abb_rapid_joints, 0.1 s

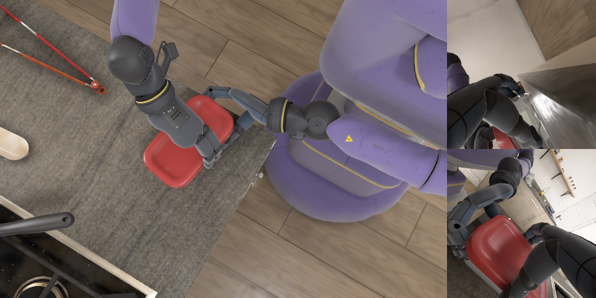R joints 31 71 -38 105 106 -55 -71, 424 -330 971, 21 8 -97, 14 98 11, 83, tips 17 -16 101, 26 93 106, 7 93 106. L joints 48 -17 -92 67 -12 -18 -19, 366 -319 937, 79 -52 -32, 55 84 0, 72, tips 17 8 105, 26 -79 106, 7 -79 106. Torso joints 410. Camera 563 -186 1799, -19 -10 -98, -51 86 1
T_ROB_R: MoveAbsJ [30.6,70.8,-37.6,105.4,105.9,-55.3,-71.0], vmax, fine, tool0;
T_ROB_R: g_MoveTo 82.6;
T_ROB_R: Set_thumb [16.7,-16.5,100.9];
T_ROB_R: Set_index [26.3,92.6,106.3];
T_ROB_R: Set_middle [7.2,92.6,106.3];
T_ROB_L: MoveAbsJ [48.2,-16.9,-91.5,67.4,-11.8,-17.8,-18.8], vmax, fine, tool0;
T_ROB_L: g_MoveTo 71.6;
T_ROB_L: Set_thumb [16.8,8.2,105.1];
T_ROB_L: Set_index [26.3,-79.0,106.4];
T_ROB_L: Set_middle [7.2,-79.0,106.4];
Set_torso [409.7];

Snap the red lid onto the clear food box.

T_ROB_R: MoveAbsJ [30.6,70.8,-37.4,105.6,106.3,-55.6,-70.9], vmax, fine, tool0;
T_ROB_R: g_MoveTo 78.4;
T_ROB_R: Set_thumb [17.1,-9.4,103.2];
T_ROB_R: Set_index [26.3,81.2,108.6];
T_ROB_R: Set_middle [7.2,85.7,107.5];
T_ROB_L: g_MoveTo 68.6;
T_ROB_L: Set_thumb [16.6,5.9,105.2];
T_ROB_L: Set_index [26.3,-77.7,106.4];
T_ROB_L: Set_middle [7.2,-78.2,106.4];
